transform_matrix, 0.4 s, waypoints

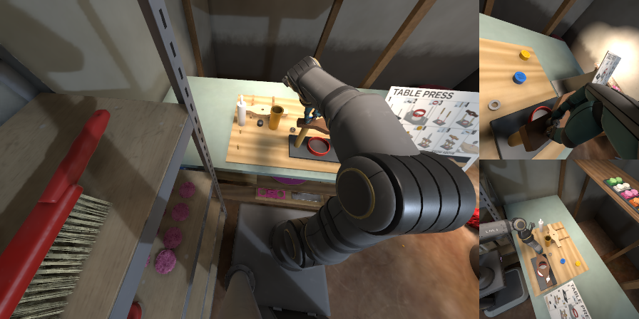R 449 -31 978, 0 1 -100, 42 -91 0, 4, tips 7 27 103, 14 50 105, 5 38 53. Base. Camera 6 167 1393, 51 6 -86, 12 -99 0
matrix: 0.908 0.420 0.003 0.449 0.420 -0.908 0.006 -0.031 0.005 -0.004 -1.000 0.978; gripper: 0.004; thumb: 0.007 0.027 0.103; index: 0.014 0.050 0.105; middle: 0.005 0.038 0.053
base: 0.000 0.000 0.000

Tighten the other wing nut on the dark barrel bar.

matrix: 0.911 0.413 0.000 0.449 0.413 -0.911 0.001 -0.031 0.001 0.000 -1.000 0.980; gripper: 0.008; thumb: 0.007 0.024 0.103; index: 0.014 0.053 0.105
